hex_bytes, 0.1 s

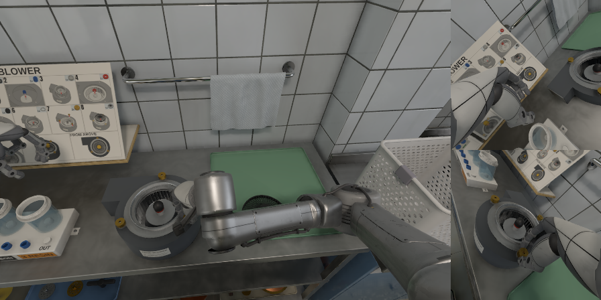R -105 545 308, -1 100 -2, -65 1 76, 17, tips 16 33 134, 26 67 136, 7 66 135, -11 47 60. L -477 384 352, 0 100 0, -25 0 -97, 40, tips 14 -22 134, 25 -79 135, 7 -79 135, -11 -43 71. Base. Camera 662, 0 69 73, 100 0 0

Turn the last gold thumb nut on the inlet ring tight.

8008008007F680E82FF6A80079881A80D84B80D8008328198007F28008008008008008008009BD800800800800800800800800800800800800800800800
